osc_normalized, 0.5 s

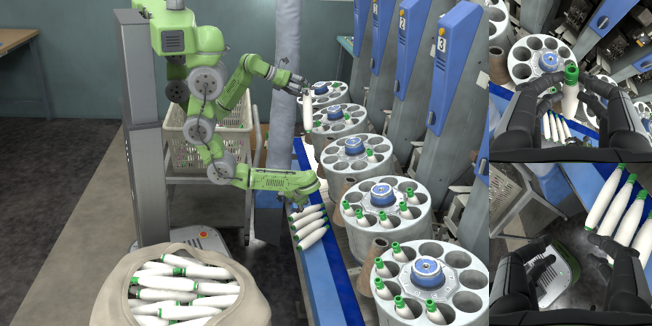R 427 -190 611, 11 62 -78, 64 -64 -42, 52, tips 19 -34 146, 18 34 147, -18 35 146, -18 -33 146. L 559 10 1007, 86 -29 -41, -5 -87 50, 13, tips 18 15 145, 18 -14 145, -18 -18 146, -18 18 146. Base. Camera -262 -1367 1566, 33 80 -50, 93 -36 3

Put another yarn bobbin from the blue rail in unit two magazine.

[0.092, -0.393, -0.215, -0.453, 0.050, -0.227, 0.17, 0.000, 0.000, 0.000, 0.000, 0.000, 0.000, 0.000, 0.000, 0.000, 0.000, 0.000, 0.000, 0.462, -0.097, 0.529, 0.227, -0.363, 0.115, 0.99, 0.000, 0.000, 0.000, 0.000, 0.000, 0.000, 0.000, 0.000, 0.000, 0.000, 0.000, 0.000, 0.000, 0.000, 0.000]
